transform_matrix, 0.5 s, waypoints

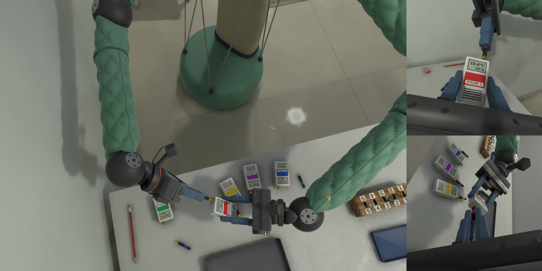R 785 494 174, -34 75 -57, 3 61 79, 7. L 761 571 132, 58 -80 -19, -81 -54 -23, 44. Camera 845 559 923, -25 -21 -95, -65 76 0
right matrix: -0.941 0.026 -0.338 0.785 -0.253 0.609 0.752 0.494 0.226 0.793 -0.566 0.174; gripper: 0.007
left matrix: -0.078 -0.814 0.576 0.761 -0.285 -0.535 -0.795 0.571 0.955 -0.226 -0.190 0.132; gripper: 0.044

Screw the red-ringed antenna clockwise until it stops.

right matrix: -0.419 0.839 -0.346 0.784 0.418 0.517 0.747 0.495 0.806 0.168 -0.568 0.175; gripper: 0.000
left matrix: -0.075 -0.810 0.582 0.761 -0.283 -0.542 -0.791 0.572 0.956 -0.224 -0.188 0.132; gripper: 0.034
